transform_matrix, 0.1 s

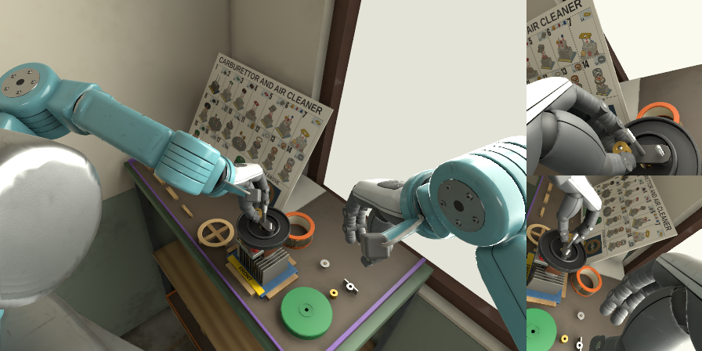R 400 -304 265, 0 0 -100, 84 54 0, 23, tips 15 28 124, 23 65 125, 7 65 126. L 484 -112 165, 7 -24 -97, -100 -8 -5, 8, tips 16 -36 124, 23 -59 125, 6 -59 124. Base. Camera 82 -282 620, 71 28 -64, 40 -92 4
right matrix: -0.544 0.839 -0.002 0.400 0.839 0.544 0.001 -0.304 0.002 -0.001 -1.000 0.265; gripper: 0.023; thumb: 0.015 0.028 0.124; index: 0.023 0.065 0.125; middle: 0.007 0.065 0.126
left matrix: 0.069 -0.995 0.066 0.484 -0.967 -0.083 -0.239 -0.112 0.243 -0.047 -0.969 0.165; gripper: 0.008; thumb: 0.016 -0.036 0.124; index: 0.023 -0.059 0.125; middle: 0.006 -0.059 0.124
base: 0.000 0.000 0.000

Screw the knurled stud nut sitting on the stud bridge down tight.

right matrix: -0.544 0.839 -0.002 0.400 0.839 0.544 0.000 -0.304 0.002 -0.002 -1.000 0.265
left matrix: -0.393 -0.918 -0.054 0.485 -0.887 0.394 -0.242 -0.111 0.243 -0.047 -0.969 0.165; gripper: 0.000; thumb: 0.017 -0.054 0.116; index: 0.022 -0.050 0.122; middle: 0.006 -0.051 0.121
